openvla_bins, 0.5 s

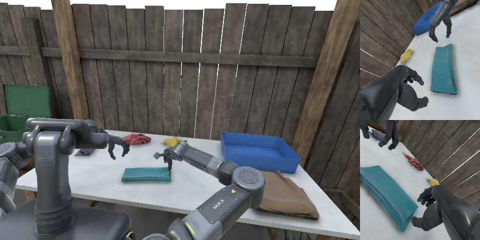R -67 245 906, -11 84 53, -33 -53 78, 42, tips 15 19 125, 21 76 125, 4 75 125, -12 75 121, -27 78 110. L -335 196 912, 3 92 40, -79 26 -55, 44, tips 15 -18 125, 21 -64 125, 4 -91 125, -13 -91 122, -27 -93 108. Base. Camera 641, 4 -94 -35

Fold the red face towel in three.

128 128 128 128 128 128 111 128 128 128 128 128 128 128 128 128 128 128 128 128 128 128 127 127 131 127 130 128 115 128 128 128 128 128 128 128 128 128 128 128 128 128 128 128 128 128 128
